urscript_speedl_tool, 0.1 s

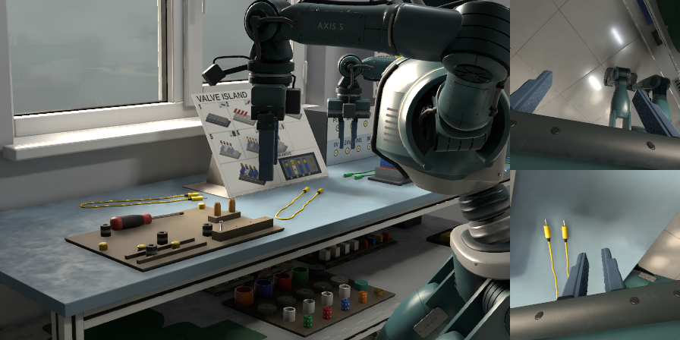R 252 334 1939, 0 100 0, 100 0 -7, 19. L 23 216 1072, 0 100 0, 8 0 100, 110. Base. Camera 475, 0 21 98, 100 -1 0

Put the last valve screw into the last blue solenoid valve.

speedl(in_tool([-0.218, -0.201, -0.001, 0.00, -0.01, -0.62]), a=5) # right
rq_move(211) # right
speedl(in_tool([0.000, 0.000, 0.000, 0.00, 0.00, 0.00]), a=5) # left
rq_move(0) # left
set_base([0.000, 0.000, 0.00])
